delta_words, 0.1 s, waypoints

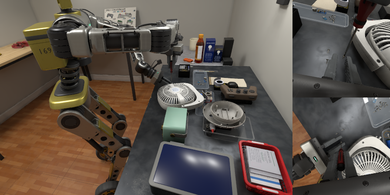R 109 381 838, 0 100 0, 89 0 -45, 14. L 106 506 842, 81 53 -23, -28 0 -96, 19. Base. Camera 1271, -5 57 82, 100 8 0

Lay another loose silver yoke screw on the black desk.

R down 21 tipaway 0 close 14 L right 0 cw 1 B500500500
